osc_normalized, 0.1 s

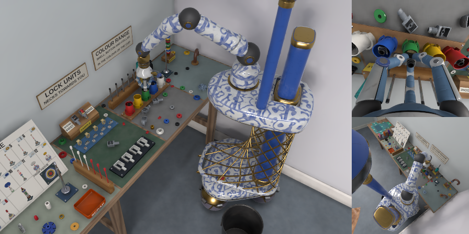R 576 92 98, 2 0 -100, 58 82 1, 11, tips 0 -13 146, 11 7 146, -12 7 146. Base. Camera -87 1408 1376, 24 -65 -72, -94 -34 0

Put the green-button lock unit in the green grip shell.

[0.000, 0.000, 0.000, 0.000, 0.000, 0.000, 0.80, 0.000, -0.016, 0.003, 0.016, 0.012, 0.005, -0.017, 0.012, 0.005, 0.000, 0.000, 0.000]
